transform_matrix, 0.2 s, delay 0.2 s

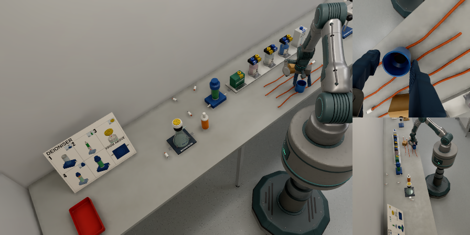R 75 -538 55, 0 0 -100, 99 -12 0, 69. Base. Camera 389 756 1358, 25 -57 -79, -97 -21 -15
matrix: 0.116 0.993 -0.002 0.075 0.993 -0.116 0.002 -0.538 0.002 -0.002 -1.000 0.055; gripper: 0.069
base: 0.000 0.000 0.000

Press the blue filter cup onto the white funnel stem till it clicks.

matrix: 0.117 0.993 -0.002 0.073 0.993 -0.117 -0.001 -0.537 -0.001 -0.002 -1.000 0.050
